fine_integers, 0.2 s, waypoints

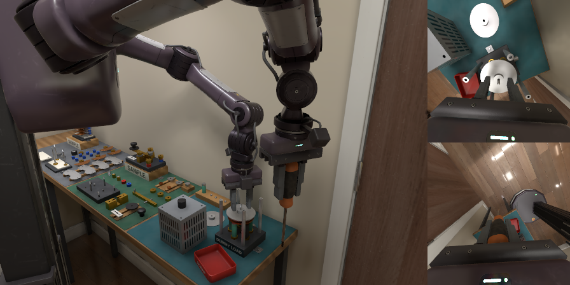R 431 -250 334, 0 0 -100, -100 -1 0, 29. L 456 26 132, 0 0 -100, 100 -7 0, 37. Base. Camera 116 -721 647, 30 88 -36, 94 -33 -1
43118,-25023,33374,-22337,22054,54,2884,45596,2576,13153,-22915,-21470,6,3737,0,0,0

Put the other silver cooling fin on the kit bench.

43123,-25078,33386,-22374,22092,-11,27,45600,2595,11973,-22850,-21565,-28,3737,-44,17,5
